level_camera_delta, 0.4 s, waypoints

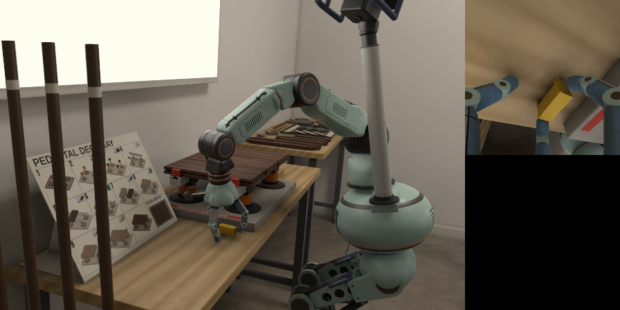R 0 471 1139, 12 98 12, 43 -17 88, 68, tips 0 -42 147, 36 21 146, -36 21 146. Base. Camera 499, 1 22 98, 100 -5 0

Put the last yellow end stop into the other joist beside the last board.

R500501499502503502501t500500499i501501500m500500500 B500500500
